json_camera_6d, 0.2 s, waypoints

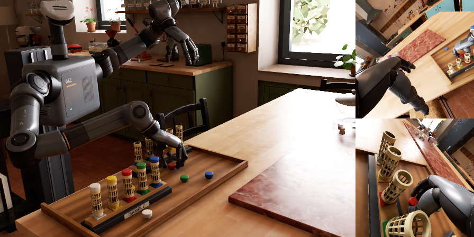R -22 154 1240, 4 95 30, 100 -5 4, 27, tips 17 25 124, 26 70 124, 6 68 125, -13 40 67. L 6 -234 1458, 5 95 30, -80 -14 58, 96, tips 17 13 122, 29 -106 123, 6 -107 125, -18 -107 121. Camera 549, -4 -95 -30
{"right": {"position": [-0.022, 0.154, 1.240], "rotation": [-0.053, -0.302, 0.952, 0.998, -0.055, 0.038], "gripper": 0.027, "thumb": [0.017, 0.025, 0.124], "index": [0.026, 0.070, 0.124], "middle": [0.006, 0.068, 0.125], "ring": [-0.013, 0.040, 0.067]}, "left": {"position": [0.006, -0.234, 1.458], "rotation": [-0.594, 0.268, -0.758, -0.803, -0.144, 0.578], "gripper": 0.096, "thumb": [0.017, 0.013, 0.122], "index": [0.029, -0.106, 0.123], "middle": [0.006, -0.107, 0.125], "ring": [-0.018, -0.107, 0.121]}}

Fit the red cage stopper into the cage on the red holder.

{"right": {"position": [-0.022, 0.156, 1.241], "rotation": [-0.054, -0.303, 0.951, 0.998, -0.057, 0.038], "gripper": 0.020, "thumb": [0.017, 0.030, 0.124], "index": [0.026, 0.066, 0.124], "middle": [0.006, 0.064, 0.125], "ring": [-0.013, 0.040, 0.067]}, "left": {"position": [0.006, -0.234, 1.459], "rotation": [-0.594, 0.268, -0.758, -0.803, -0.144, 0.578], "gripper": 0.096, "thumb": [0.017, 0.013, 0.122], "index": [0.029, -0.106, 0.123], "middle": [0.006, -0.107, 0.125], "ring": [-0.018, -0.107, 0.121]}}
